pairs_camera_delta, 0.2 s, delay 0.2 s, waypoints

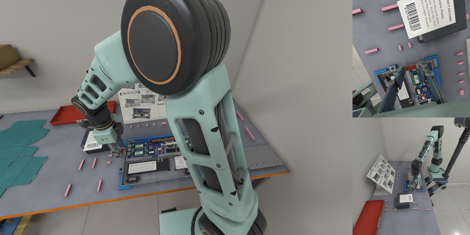R -248 144 592, 1 68 73, -15 -72 68, 45. Base. Camera 1383, 0 -72 -69

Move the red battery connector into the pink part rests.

position x=-26 y=+19 z=+19 rotation rx=+0.1 ry=-0.4 rz=+0.4 grip=-11 | base forward=+0 left=+0 turn_left=+0.0
